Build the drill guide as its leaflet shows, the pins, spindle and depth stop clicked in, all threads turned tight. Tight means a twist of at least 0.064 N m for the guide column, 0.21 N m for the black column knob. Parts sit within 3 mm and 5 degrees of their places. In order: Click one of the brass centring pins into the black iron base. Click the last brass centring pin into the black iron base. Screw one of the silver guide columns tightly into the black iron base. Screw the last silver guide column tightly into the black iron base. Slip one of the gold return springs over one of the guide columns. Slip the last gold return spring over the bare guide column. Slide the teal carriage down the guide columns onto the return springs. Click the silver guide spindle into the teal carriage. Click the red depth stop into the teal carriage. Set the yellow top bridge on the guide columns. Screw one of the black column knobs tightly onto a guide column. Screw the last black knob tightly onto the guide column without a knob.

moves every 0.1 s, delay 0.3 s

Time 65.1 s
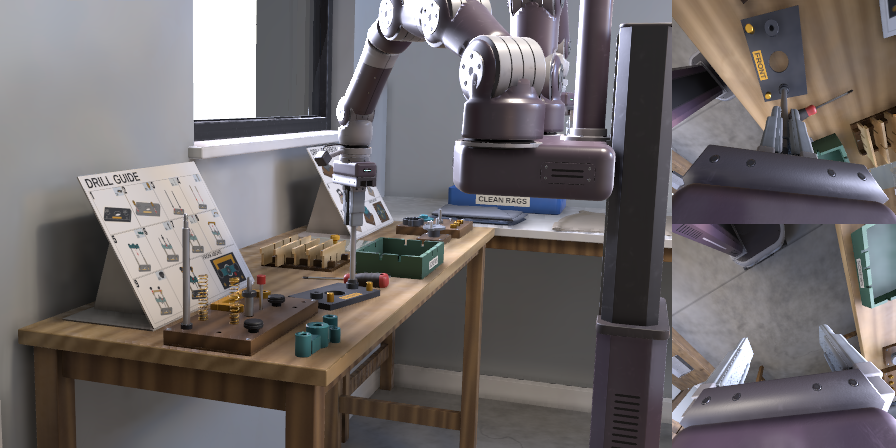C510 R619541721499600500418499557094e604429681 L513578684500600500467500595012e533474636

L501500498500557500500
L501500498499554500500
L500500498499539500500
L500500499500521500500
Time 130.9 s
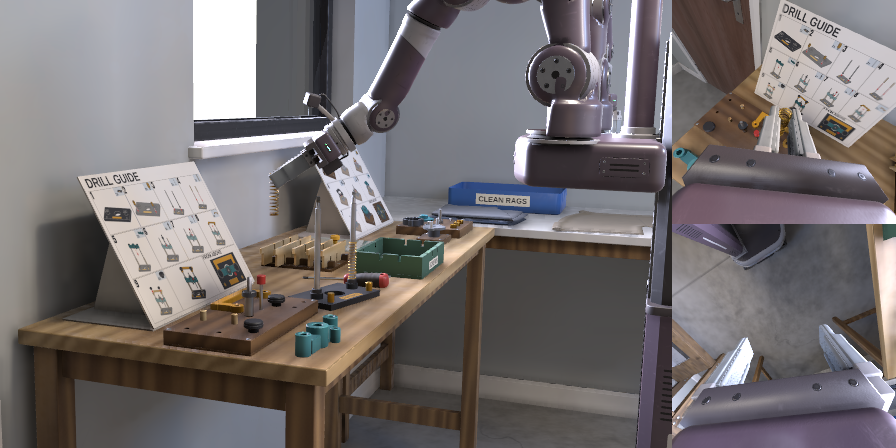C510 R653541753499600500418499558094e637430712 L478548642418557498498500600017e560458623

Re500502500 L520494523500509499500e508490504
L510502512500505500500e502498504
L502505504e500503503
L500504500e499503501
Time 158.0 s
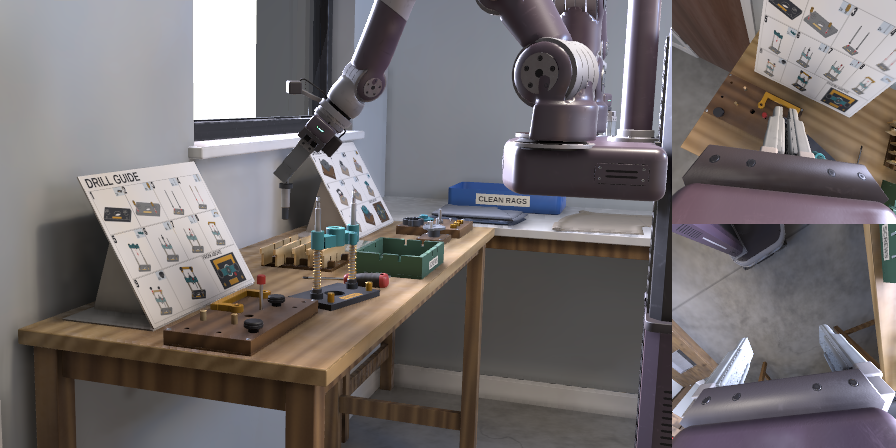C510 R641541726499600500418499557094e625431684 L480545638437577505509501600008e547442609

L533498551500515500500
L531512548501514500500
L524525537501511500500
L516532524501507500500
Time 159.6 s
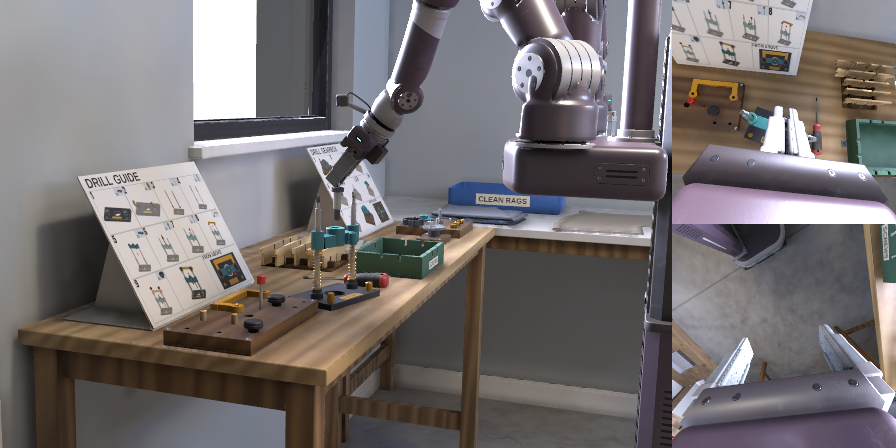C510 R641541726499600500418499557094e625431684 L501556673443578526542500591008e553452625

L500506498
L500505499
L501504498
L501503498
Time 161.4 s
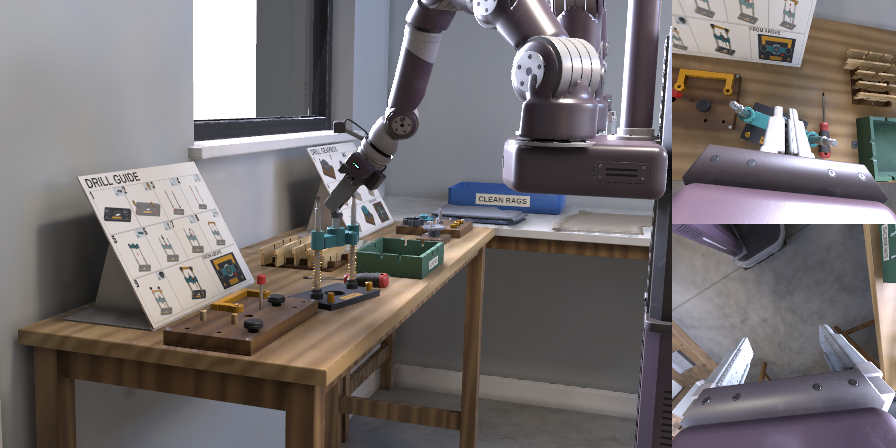C510 R641541726499600500418499557094e625431684 L501570673444578526542500591007e549462631

L500506499
L501506499
L501509499
L500512499
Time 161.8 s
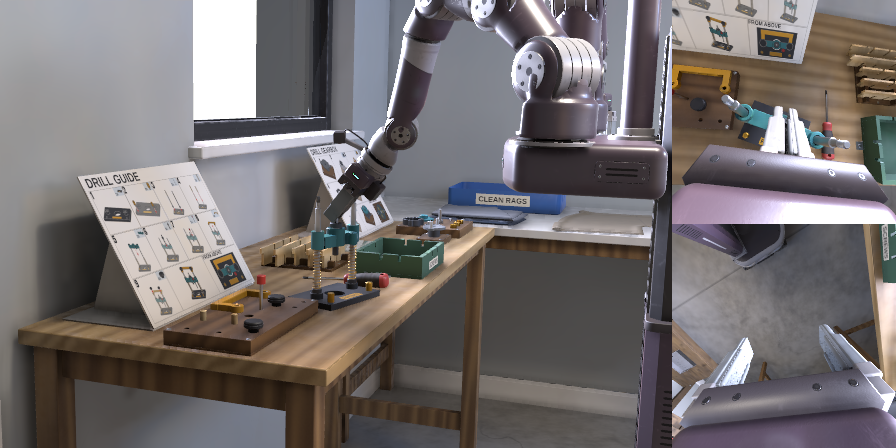C510 R641541726499600500418499557094e625431684 L501573673443578526542500591007e549465632

L500514499
L500514499
L500515499
hold
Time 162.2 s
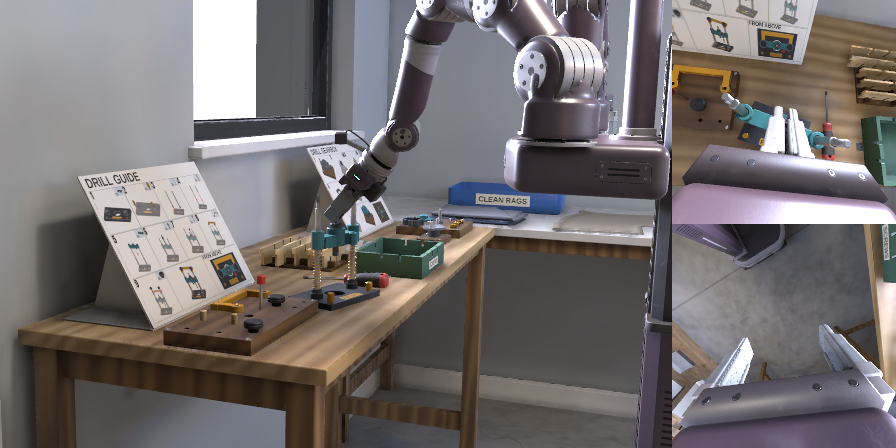C510 R642541726499600500418499557094e625431684 L501573673442577526541500591007e549466632

hold
L500513499
L500511499
L500507499
L501503499
L501499499
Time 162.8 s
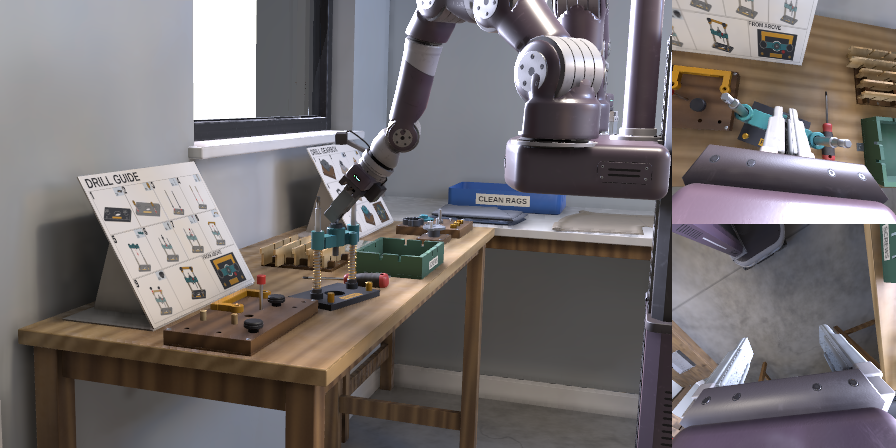C510 R642541726499600500418499557094e625431684 L501573673442577527541500591007e549466632

L501496498
L501494499
L501494499
hold
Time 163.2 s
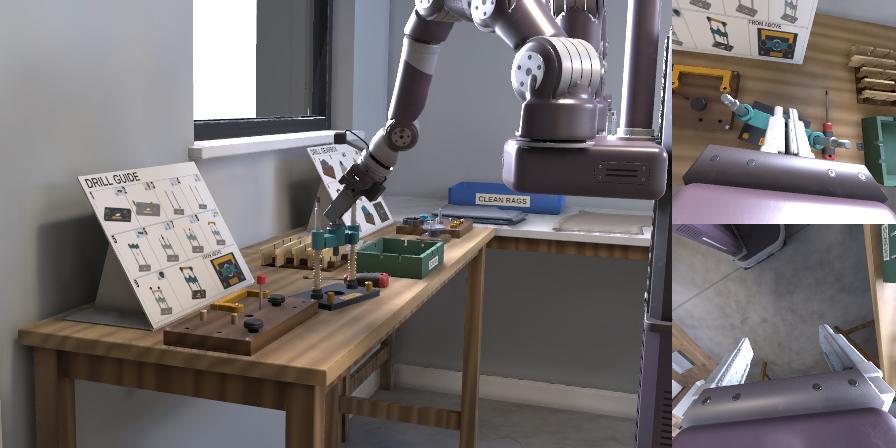C510 R641541726499600500418499557094e625431684 L501573673443578526542500591007e549465632

hold
L501497499
hold
hold
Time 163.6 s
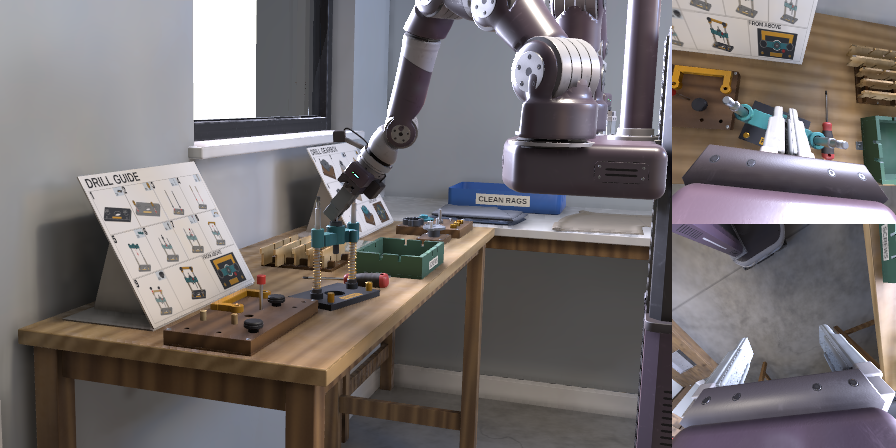C510 R641541726499600500418499557094e625431684 L501572673443578526542500591007e549464632

L501499499
hold
L501501499
L501502499
hold
L501500499500501500515
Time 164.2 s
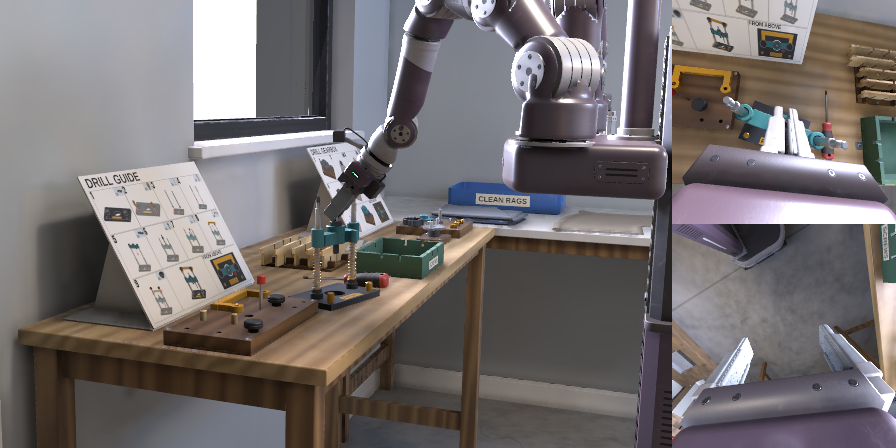C510 R641541726499600500418499557094e625431684 L501572673443578526542500591007e549465632

hold
hold
L501500498
L501499498
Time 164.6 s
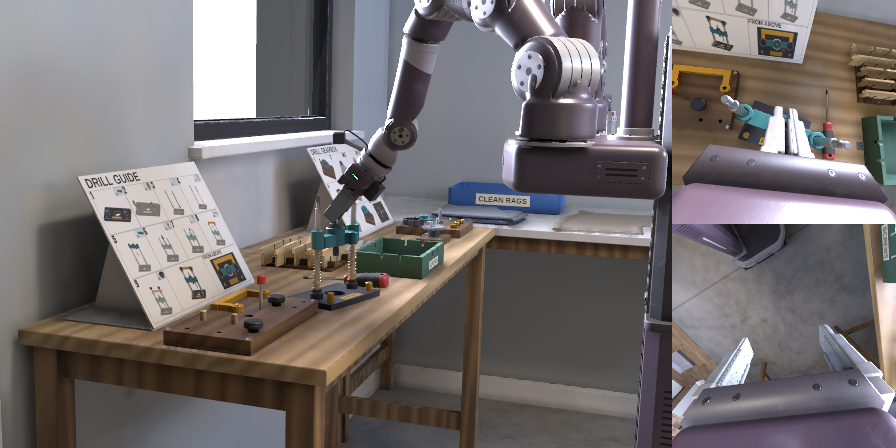C510 R641541726499600500418499557094e625431684 L500573673443578526542500591022e549465632

L500492498
L500482498
L499469497501499500500
L498459495
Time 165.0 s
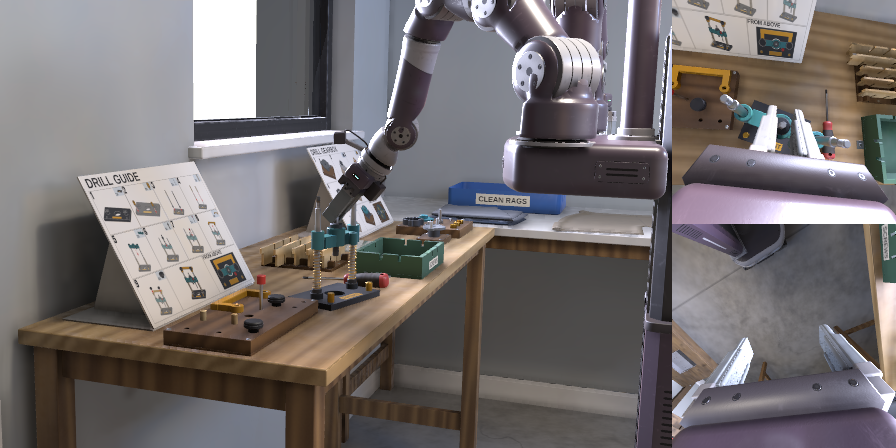C510 R641541726499600500418499557094e625431684 L501573673444578526542500591022e549464631

L491461485501496502500
L482470473501493504500
L473483460502490506500
L467493451502488508510
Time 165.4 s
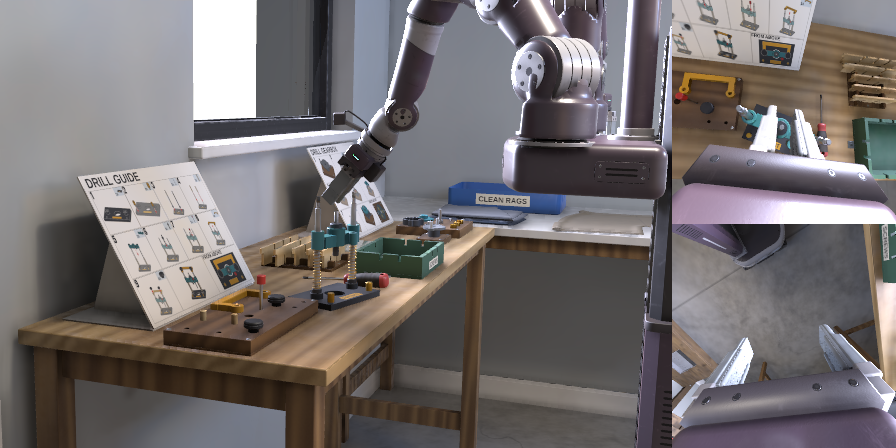C510 R641541726499600500418499557094e625431684 L500559672443578527541499591022e551453625

L466505449502487509500
L467515450502487508500
Re500501500 L469526453502488508500e471526499
L471535456501489508500
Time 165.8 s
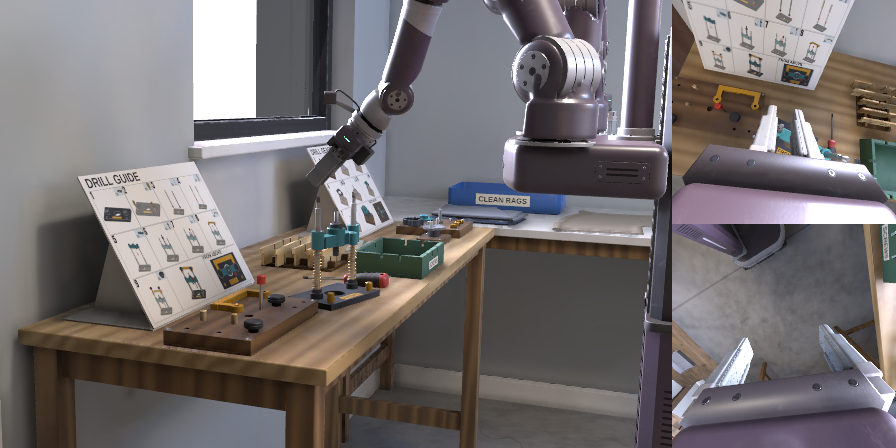C510 R641541726499600500418499557094e625431684 L489553654433571519527500596032e547451618

L473540458501489507500
L475539460501489507500
L481535467501492506500
L488529477500495504500
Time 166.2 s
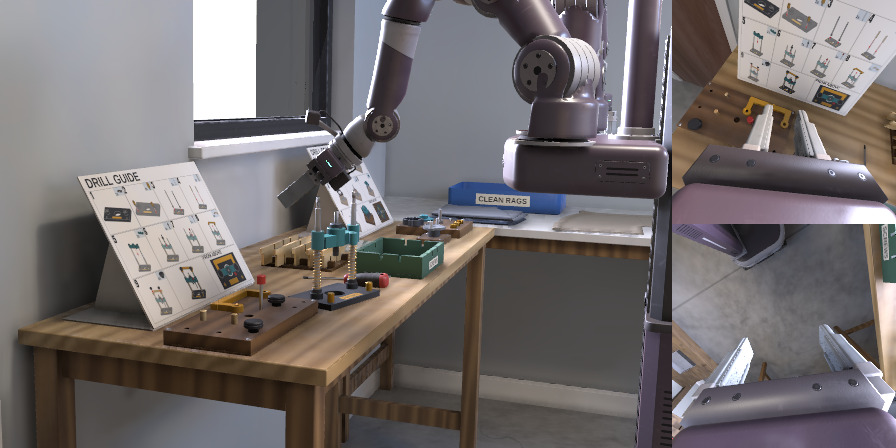C510 R641541726499600500418499557094e625431684 L476565635423563508511500599032e534465616

L495519488500497502500
L499511495
hold
L501501499
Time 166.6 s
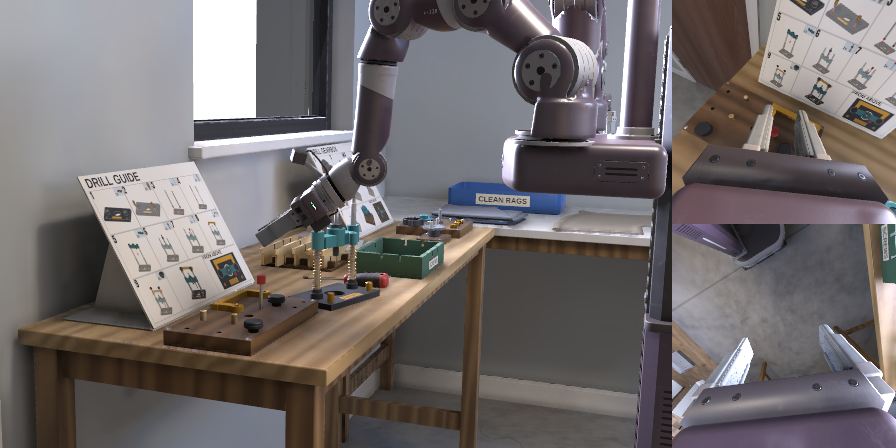C510 R641541726499600500418499557094e625431684 L469579624418558501501500600032e527478615

hold
hold
L501504499
L500509499
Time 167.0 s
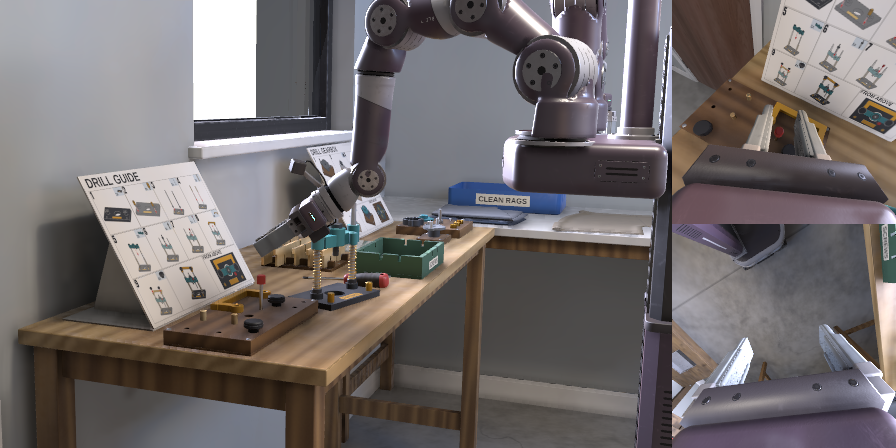C510 R641541726499600500418499557094e625431684 L469581623418557500500500600032e527480615

L500516499
L500521499500499501500
L501522499
Re500501500 L501519499e501520499
L501512499e502512497
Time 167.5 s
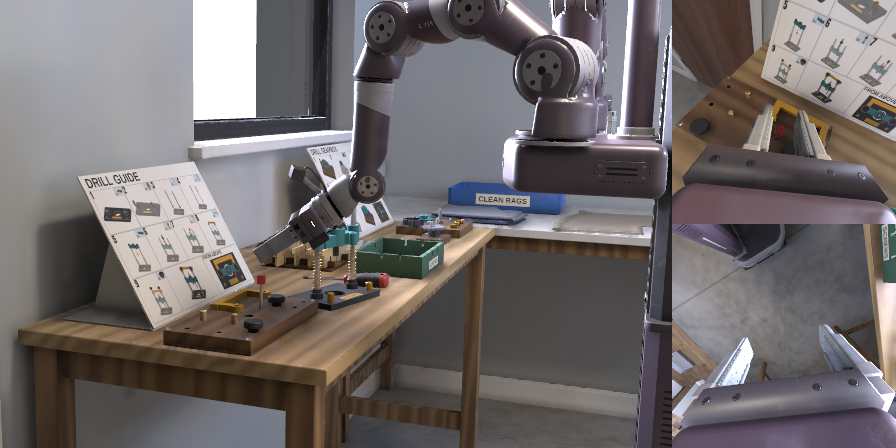C510 R641541726499600500418499557094e625431684 L469586623418557500500500600032e526486616

L501505499e502506498
Re501499501 L500501499e501502498
hold
hold
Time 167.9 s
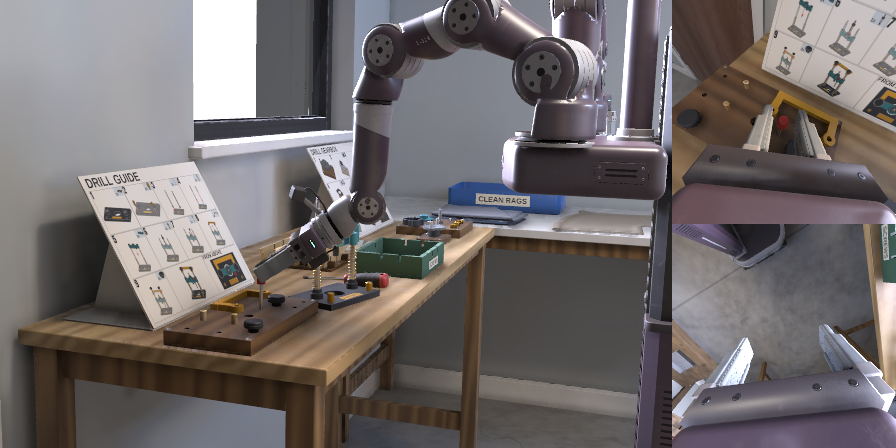C510 R641541726499600500418499557094e625431683 L469593623418557499499500600032e526492616

hold
L501499499500500500468
hold
hold
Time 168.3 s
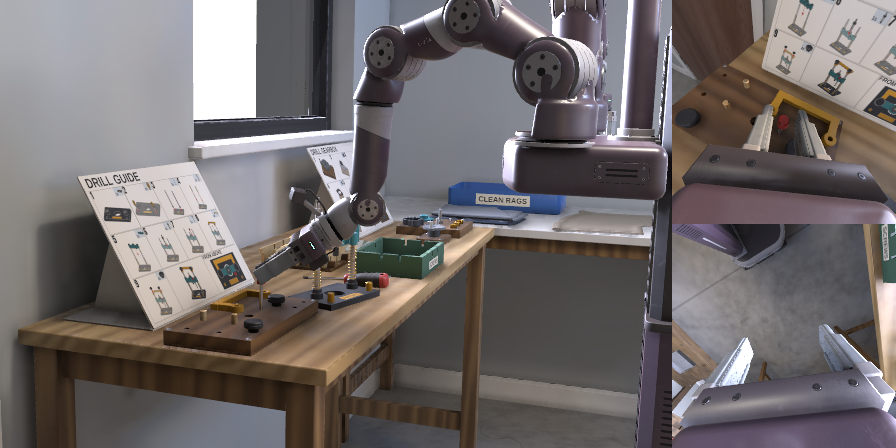C510 R641541726499600500418499557094e625431684 L469593623418557499499500600032e527492616

hold
hold
L500498499
L500496499
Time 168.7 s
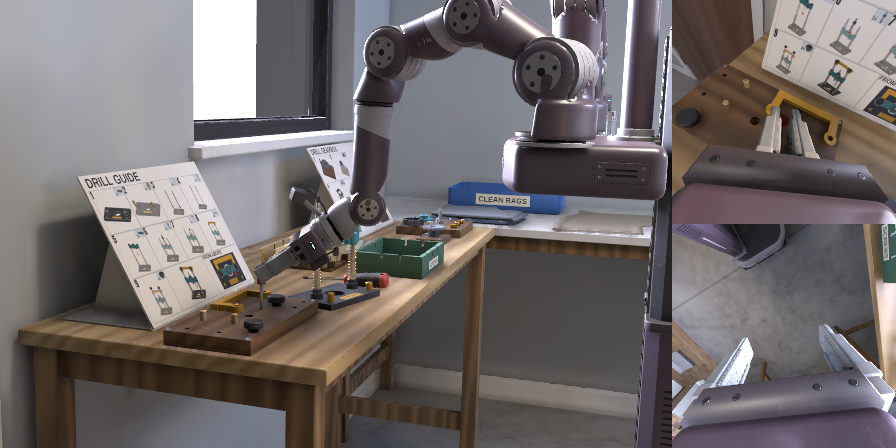C510 R641541726499600500418499557094e625431684 L469593623418557499499500600014e527492616

L500491499e504493496
Re500500500 L500486499e508488493
L501481499e510484492
Re500500501 L501478499e506481495
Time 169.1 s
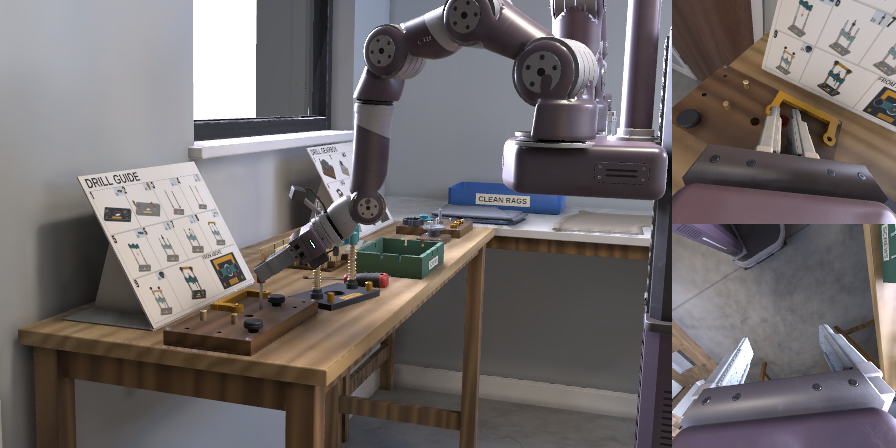C510 R641541726499600500418499557094e625431683 L469592623418557499499500600014e527491615

L501482499
L499487499
L499493499
hold
